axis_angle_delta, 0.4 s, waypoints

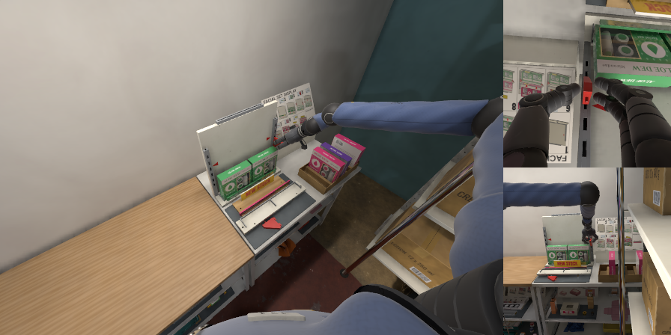R 918 -357 1083, 57 31 -76, -45 89 2, 23, tips 0 -24 176, 15 22 178, -15 22 178. Base. Camera 136 -26 1749, 68 -14 -72, -20 -98 0

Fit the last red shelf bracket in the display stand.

position: -1.7 -0.9 1.6; gripper: 2.4; thumb: 0.0 0.0 0.0; index: 0.0 0.1 0.0; middle: 0.0 0.0 0.0
base: 0.0 0.0 0.0
